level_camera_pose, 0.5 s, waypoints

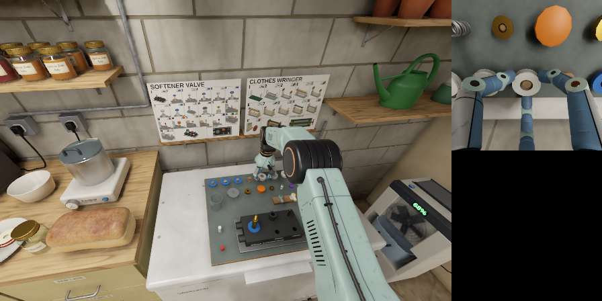R 185 670 622, 0 100 0, -93 0 36, 38, tips 0 -27 147, 22 13 147, -24 14 147. Base. Camera 704, 0 63 78, 100 0 0
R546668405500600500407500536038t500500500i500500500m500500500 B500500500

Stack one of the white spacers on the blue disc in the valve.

R545660401500600500407500536022t500503499i495497498m505497498
